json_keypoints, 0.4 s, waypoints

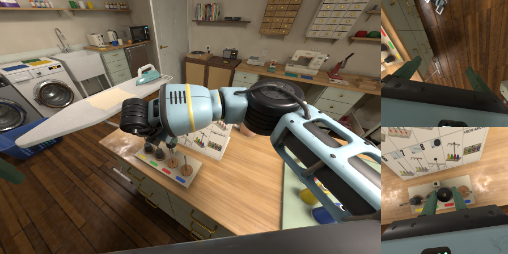R 493 39 194, 41 -30 -86, -58 -81 1, 36. L 280 396 311, 0 0 -100, -43 90 0, 110. Base. Camera 146 -7 566, 74 -7 -67, -10 -100 0
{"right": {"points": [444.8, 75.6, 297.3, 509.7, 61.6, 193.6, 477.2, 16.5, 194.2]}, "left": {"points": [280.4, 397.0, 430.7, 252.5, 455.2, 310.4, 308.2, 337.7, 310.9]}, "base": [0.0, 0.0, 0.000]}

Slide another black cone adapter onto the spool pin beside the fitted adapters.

{"right": {"points": [444.1, 81.0, 293.9, 498.8, 52.9, 190.3, 487.1, 36.7, 190.5]}, "left": {"points": [280.8, 396.9, 431.2, 252.7, 454.5, 310.6, 308.3, 337.0, 311.7]}, "base": [0.0, 0.4, 0.000]}
